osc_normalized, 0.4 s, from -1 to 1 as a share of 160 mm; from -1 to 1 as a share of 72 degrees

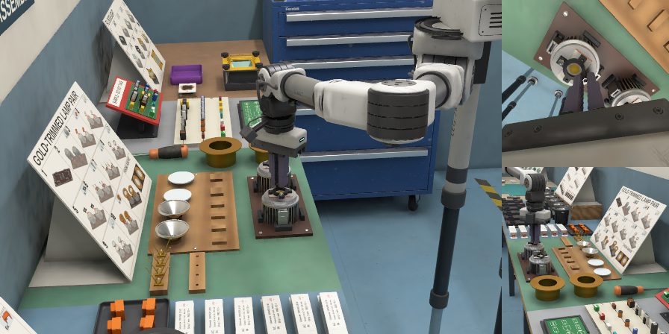R 571 -33 90, 0 0 -100, 75 -66 0, 8. Base. Camera 766 1242 741, -10 -90 -43, -99 12 -2

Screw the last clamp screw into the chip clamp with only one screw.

[0.000, 0.000, 0.000, -0.003, 0.000, -0.665, 1.00, 0.000, 0.000, 0.000]
